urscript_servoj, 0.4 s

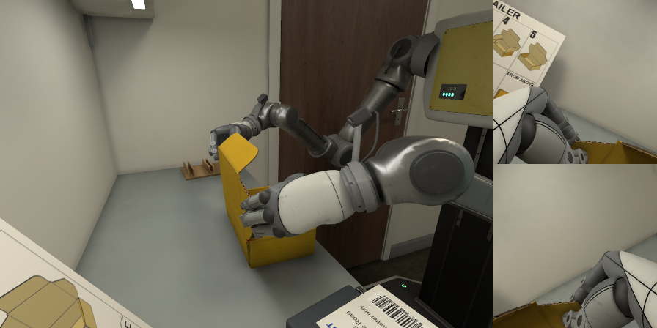R joints 26 13 -6 102 22 -56 70, 765 -165 156, 41 78 -47, 88 -47 0, 0, tips 17 42 134, 20 56 135, 7 47 74, -11 43 66. L joints 32 24 -24 97 26 -46 84, 780 111 156, 33 -82 -47, -93 -38 1, 0, tips 17 -39 134, 18 -54 135, 7 -47 77, -11 -44 69. Torso joints 764. Base. Camera 892 441 343, -30 -90 -32, -95 32 -2
servoj([0.4594, 0.2220, -0.1080, 1.7731, 0.3875, -0.9828, 1.2179]) # right
rq_move(255) # right
set_thumb([0.017, 0.042, 0.134]) # right
set_index([0.020, 0.056, 0.135]) # right
set_middle([0.007, 0.047, 0.074]) # right
set_ring([-0.011, 0.043, 0.066]) # right
servoj([0.5590, 0.4255, -0.4148, 1.6892, 0.4480, -0.8063, 1.4736]) # left
rq_move(255) # left
set_thumb([0.017, -0.039, 0.134]) # left
set_index([0.018, -0.054, 0.135]) # left
set_middle([0.007, -0.047, 0.077]) # left
set_ring([-0.011, -0.044, 0.069]) # left
set_torso([0.764])
set_base([0.000, 0.000, 0.0000])

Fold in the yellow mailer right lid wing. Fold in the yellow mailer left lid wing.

servoj([0.3997, 0.1492, -0.1855, 1.8457, 0.0456, -1.0056, 1.4759]) # right
set_thumb([0.020, 0.062, 0.126]) # right
set_index([0.021, 0.036, 0.126]) # right
set_middle([0.007, 0.047, 0.070]) # right
set_ring([-0.011, 0.045, 0.062]) # right
servoj([0.4755, 0.2721, -0.3724, 1.7736, 0.0878, -0.9349, 1.6409]) # left
set_thumb([0.019, -0.063, 0.125]) # left
set_index([0.022, -0.036, 0.126]) # left
set_middle([0.007, -0.047, 0.073]) # left
set_ring([-0.011, -0.044, 0.065]) # left
